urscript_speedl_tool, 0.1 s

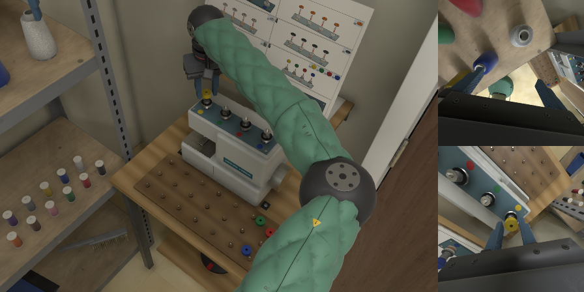R -18 740 785, 0 100 0, -96 0 -29, 33. L -413 455 696, 0 100 0, 100 0 7, 110. Camera 1715, 2 78 63, 100 -2 0

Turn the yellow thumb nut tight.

speedl(in_tool([0.000, 0.000, 0.000, 0.00, 0.00, 0.00]), a=5) # right
rq_move(195) # right
speedl(in_tool([0.000, 0.000, 0.000, 0.00, 0.00, 0.00]), a=5) # left
rq_move(0) # left
